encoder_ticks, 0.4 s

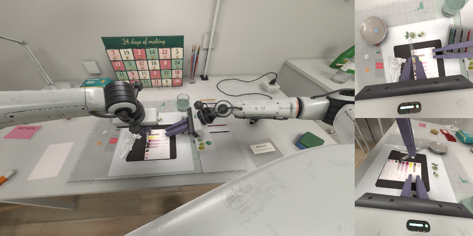R joints 60 66 -87 114 -71 24 -49, 447 -112 26, 30 77 -56, 93 -36 0, 14. L joints 97 15 -102 105 -106 73 -105, 461 -21 70, 32 -11 -94, -32 -95 0, 12. Torso joints 266. Base. Head -22 49. Camera 142 -30 482, 61 -25 -75, -38 -92 0
2727,2802,1061,3339,1245,2318,1485,14,3148,2216,889,3241,842,2875,854,12,266,0,0,2048,1793,2603

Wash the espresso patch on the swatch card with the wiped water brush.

2727,2801,1058,3338,1241,2321,1489,14,3146,2185,893,3225,843,2881,868,9,266,0,0,2048,1793,2603
